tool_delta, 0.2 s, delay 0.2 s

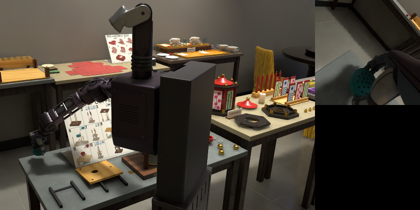R -524 712 1352, 0 100 1, -70 -1 72, 51, tips 13 9 105, 20 72 106, 5 73 105, -8 34 49, -18 33 44. Base. Camera 777, 1 33 94, 100 -3 0

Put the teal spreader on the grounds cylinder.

R501499460500500500485t501515499i499492500m500491499r499501500l500501499
